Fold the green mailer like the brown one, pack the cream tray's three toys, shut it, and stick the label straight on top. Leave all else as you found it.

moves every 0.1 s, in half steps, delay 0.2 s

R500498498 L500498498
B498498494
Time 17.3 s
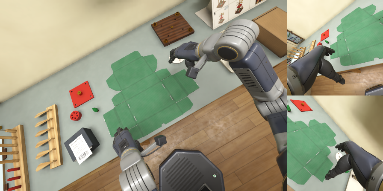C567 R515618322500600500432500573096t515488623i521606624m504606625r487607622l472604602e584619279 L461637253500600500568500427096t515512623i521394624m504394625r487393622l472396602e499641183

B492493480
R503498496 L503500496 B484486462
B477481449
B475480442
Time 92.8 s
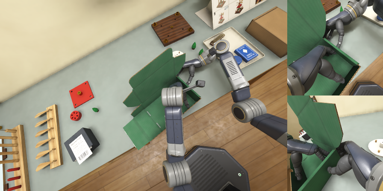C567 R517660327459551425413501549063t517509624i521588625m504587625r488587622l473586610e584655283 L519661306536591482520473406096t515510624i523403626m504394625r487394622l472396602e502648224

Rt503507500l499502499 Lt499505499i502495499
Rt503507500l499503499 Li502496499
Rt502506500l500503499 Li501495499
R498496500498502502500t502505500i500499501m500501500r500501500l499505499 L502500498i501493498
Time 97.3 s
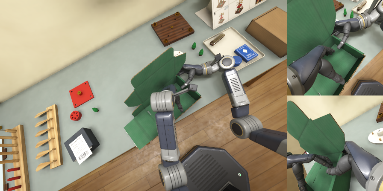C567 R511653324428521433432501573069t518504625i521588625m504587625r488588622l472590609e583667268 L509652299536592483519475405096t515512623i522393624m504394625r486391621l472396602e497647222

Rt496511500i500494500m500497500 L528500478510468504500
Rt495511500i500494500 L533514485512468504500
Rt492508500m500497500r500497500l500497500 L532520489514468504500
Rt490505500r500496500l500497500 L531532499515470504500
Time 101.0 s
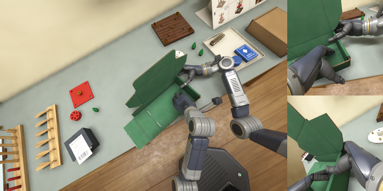C567 R511654324428520433432500573059t527509624i521583625m504582625r488581622l472580609e583668268 L525666301528593525563502422096t515512623i522394624m504394625r488393622l472396602e510667207

R516470515t492499500i500502500m500503500r500505500l501506501 Lr497499500
R534478532502498502500t497498500i500503500m500504500r500506500l501506500
R540492539504494499500 Lr497498499
R535504538507490495500l500504499
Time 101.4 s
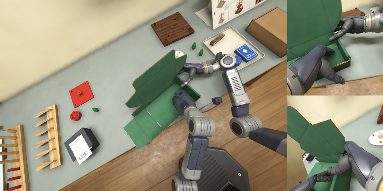C567 R514649326429520433431499573061t516509624i521584625m504584625r488584622l472585610e584665272 L524666301528593525563502422096t515512623i522394624m504394625r488394622l472396602e510667207

R517514523514484490500l500502500
R499520504519478485500l500502500
R490522496521476483500
R490522496521478483500
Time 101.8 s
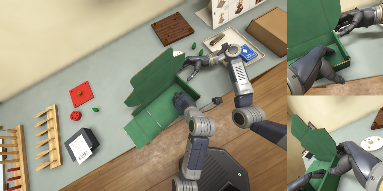C567 R520651333437529428424498565064t515507624i521586625m504587625r488587622l473589609e585658281 L525666301528593525563502422096t515512623i522394624m504394625r487393621l472396602e510667207

R491522494519480483500
R489522490517482484500
R490518488511488492500
R490512486505496497500 L498514500
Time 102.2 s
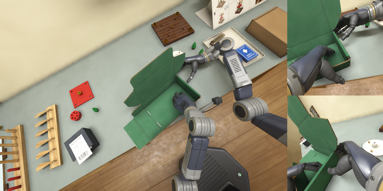C567 R518657331455547424414500552065t515507624i521586625m504587625r488587622l473589609e584652286 L525666301528593525563502422096t515512623i522394624m504394625r487393621l472396602e510667207

R492508487 L499510506494500497500
R494506489 L500504512494500499500
R495504491 L503498519494502499500r498499501
L509494522492502501500t501500500r500500501
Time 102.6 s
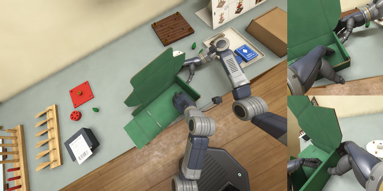C567 R517659329458551425413501549066t515507624i521588625m504587625r488587622l473589609e584653285 L525666302527593524563502422096t515512623i522394624m504394625r486392621l472396602e510666208

R497500491500498500500i500497500 L517496519
R496500489i500496500 L520500515496500499500r502501500
R492500489 L518500513t501498500r502501500
R490500486i500495501 L518500513i501500500e500486514
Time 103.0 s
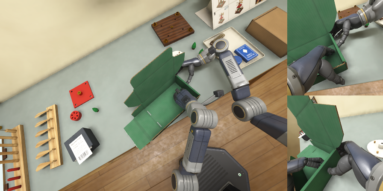C567 R516660329459551425413501548066t515507624i521589625m504587625r488587622l473589609e583653285 L527666306527594520562499422096t515513622i521394624m504394625r486392622l472396602e511662213

R488502486 L522502514
R488504484t504503501i501496501 L522502514t501498500
R488504484i501498500r500497500l500498500 L524502514t501498501i508499500
Rt505510501i501497500m500498500r500495500l500495500 L522502512t501497501i511499500
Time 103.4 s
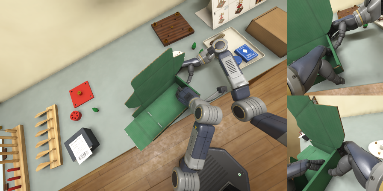C567 R515659328459551425412501548069t511503624i520587626m504587625r488587622l473589609e583653285 L529665308526594521565499424096t515511622i514395624m503394625r488393622l472396602e512660215

R492506487t507520501i500493500m500496500 L514502504
R496506489t508530498i500488499m500493499 L505502497i513498501
R501506494t508535497i500485499m500494499 L496502489i514498500
R504506499t507530498i500488500 L488500484i513499500
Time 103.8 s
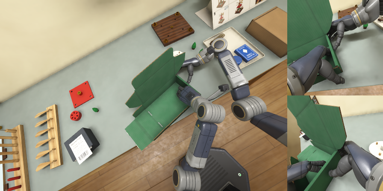C567 R515659328460551424412501547068t509502624i521586626m504584625r488583622l473584609e583652285 L530666309525594521566499425096t516509623i514395624m502394625r488393622l472396602e512660215

R502504498t507522498i499489499m500496500r500495500l500496500 L492500489t499499500
Rt506512499m500495500r500492500l500493500 L499498494i509500500r499501500
Rt505507499i499491499l500493500 Li507501500
Rt505504500i500493500m500497500r500496500 Lt499500500r498501500
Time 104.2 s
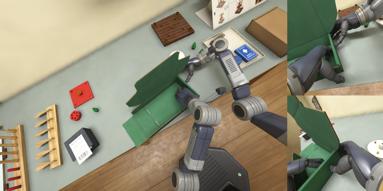C567 R516660329460551424412501547049t510518624i522583626m504580624r488581622l473583609e584652285 L528666307526594520564499423096t517508623i522394624m503394625r489392622l472396602e511662214

R497500493t505503500i500495500m500499500 Li506501501r497501500
Rt505503500 Li505500500r497501500
Rt505502501i500497500 Li505500500
Rt505501501 Lt499499500
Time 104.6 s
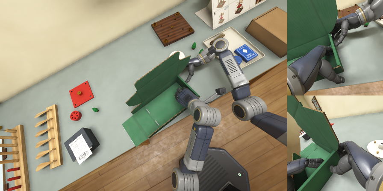C567 R516660329459551424412501548049t510516624i521581626m504578625r488574622l473576609e584653285 L528666306526594520564499423096t516509623i523395624m504394625r488393621l472396602e511662214

Rm500500501 Li504500500r498501500
Rt505500500
Ri500498500 Li503501500
Li503502500r499501501
Li503503501
Li502504501
Li502506502
Rt504500501 Li502507502r500501500
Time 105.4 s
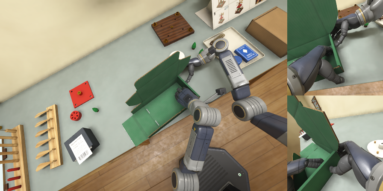C567 R516660329459551424412500548050t511514624i522581626m504578626r488574622l473576609e584653285 L528666306526594520564499423096t515509623i522396624m504394625r487394622l472396602e511662214

Rm500501500 Li501508502
Lt501499500i501508502r500499500
Li501508502r501499500
Rt504502500 Li501508502r501499500
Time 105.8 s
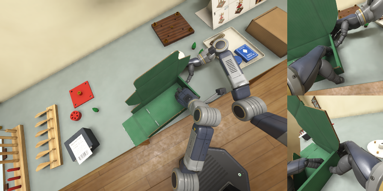C567 R516660329459551424412500548051t511513624i521580626m504578626r488574622l473576609e584653285 L528666307526594520564499423096t515509623i522399625m504394625r487395622l472396602e511662214

Lt501500501i501508502r501499500
Re483498493
Re473496492
Re473496492
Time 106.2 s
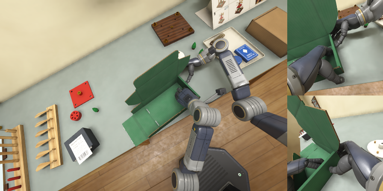C567 R516660329459551424412501548052t511513624i521580626m504579626r488574622l473576609e584653285 L528666307526594521563499423096t516509622i521402626m504394625r488393622l472396602e511662213

hold
Lt500498500
hold
Li502504501
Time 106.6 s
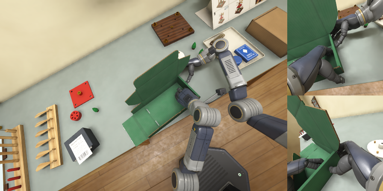C567 R516660329459551425412500548052t511513624i522580626m504579626r488574622l473576609e579652284 L528666307526594521563499423096t516510623i521403626m504394625r488393622l472396602e511662213

Lt499499500
Li502505501
R500494498498502502500t504501500i499499500 L500500498i502504500
R505484507493508505500t504499500i499502500m500503500r500505500l500505501 L495500495498502498500
R508476513489514508500t503495500i500505500m500507500r500511500l500508501 L489500490496500497500i501502500
R511472510486522514500t502494500i500506500m500508500r500513500l500512499 L488502488
R512474502483526516500 L491504491i500499500r499501500
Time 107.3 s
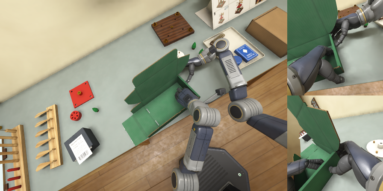C567 R517658330455547424414500551054t514512624i521582626m504580626r488577622l472579610e579653283 L527666306527594520563499423093t516508623i522405626m504394625r488392622l472396602e510662213

R510474500481526517500l500505499 L495506493i499491498
R505476497481524517500 L499510494i499490498r498503500
R496478489481524515500t500499500 L501512496i499491498m501500501
R483484481486520514500 L501516496496500497500r498504501
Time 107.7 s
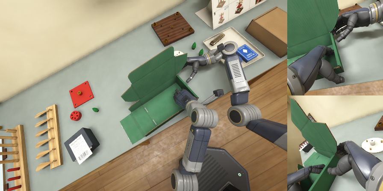C567 R518652332436531430426498567066t515507624i521587626m504587626r488588622l472590609e579660276 L526666305527594520563498423096t516508623i522400626m504393625r488391621l472396602e510663212

R466494470493510507500 L501518494m501501501
R460510469 L501520494r498504502
R475528482 L501520496m500502501r498505502
R493538495
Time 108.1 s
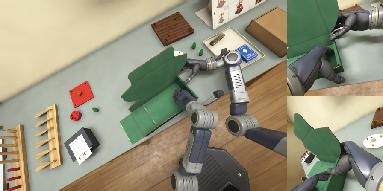C567 R513649327426520436434499575066t515506624i521587626m504587626r488588622l472590609e577665267 L526666305526594521564500423096t515508623i521394624m505392625r488391620l472396602e510663212

R500540500 Lr497506502
R498542498t494500500 Lm499503501
R495544495t487500500 Lr497507502
Rt481500501 Lr497507503
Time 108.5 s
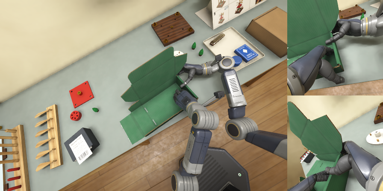C567 R511654326426520436434499575067t527506624i521587626m504587626r488588622l472590609e578666266 L526666304525594521564500423096t515508623i521394624m505392625r489391621l472396602e510663211

R497512493t474501501 Lr497508503
R497498495 Lm499504501
R497500495t471502499 Lm499504501
Rt475502499 Lr497508502
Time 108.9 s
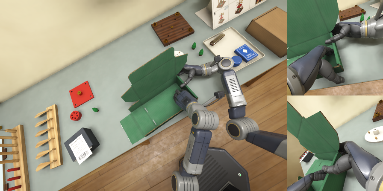C567 R512656326427520435434501575067t534505624i521587626m504587626r488588622l472590609e578666266 L526666304525594522563501423096t515508623i521394624m504392625r488391621l472396602e510664211

Rt476503498 Lr496509502
Rt474503497
Rt473504497 Lm499504501
Rt474503497
